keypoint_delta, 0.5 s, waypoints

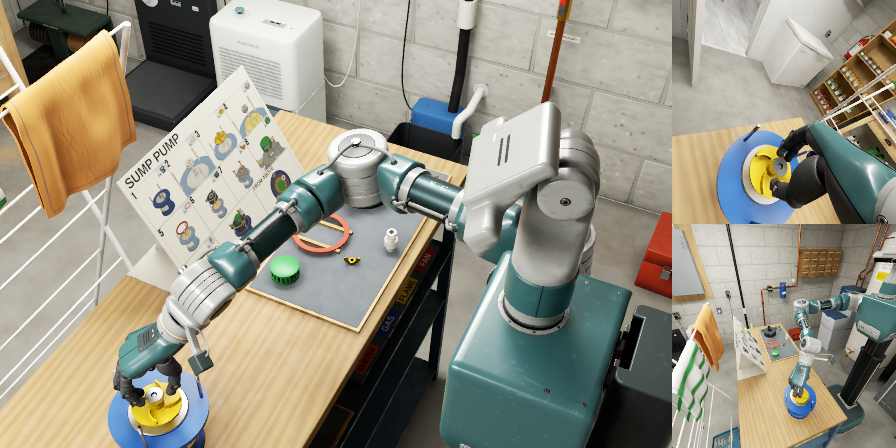R -294 1048 704, 1 100 2, -97 1 -23, 32, tips 15 23 124, 24 70 125, 6 70 125, -10 40 66, -22 39 59. Base. Camera 1194, -1 70 72, 100 1 0

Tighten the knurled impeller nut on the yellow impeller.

R500500502477499532519499460t500500500i500500500r500500500l500500500 B500500500
